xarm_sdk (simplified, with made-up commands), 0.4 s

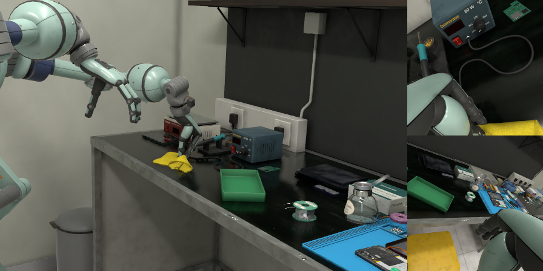R 482 15 227, 0 0 -100, 100 0 0, 96, tips 15 -12 123, 21 106 124, 4 106 125, -13 107 122. L 566 410 29, -20 -28 -94, -53 -78 35, 0, tips 13 -34 125, 24 -48 125, 6 -51 125, -10 -43 55. Camera 911 -1066 460, -18 95 -23, 98 20 4
right.set_servo_cartesian([482.2, 15.0, 226.8, 180.0, 0.1, 90.0])
right.set_gripper_position(850)
right.move_thumb(14.9, -12.0, 123.1)
right.move_index(21.1, 105.6, 124.2)
right.move_middle(3.9, 106.3, 125.3)
right.move_ring(-12.6, 106.7, 121.6)
left.set_servo_cartesian([566.0, 410.3, 28.7, 159.6, 0.5, -34.4])
left.set_gripper_position(1)
left.move_thumb(13.5, -34.2, 125.3)
left.move_index(23.8, -48.1, 125.0)
left.move_middle(5.7, -50.6, 124.8)
left.move_ring(-9.9, -42.8, 55.4)

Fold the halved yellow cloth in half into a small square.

right.set_servo_cartesian([482.1, 15.0, 226.9, 180.0, 0.0, 90.0])
left.set_servo_cartesian([566.6, 410.9, 28.1, 159.6, 0.5, -34.4])
left.set_gripper_position(20)
left.move_thumb(15.5, -34.2, 123.3)
left.move_index(24.8, -59.1, 126.0)
left.move_middle(6.7, -61.6, 124.8)
left.move_ring(-9.9, -41.9, 60.4)
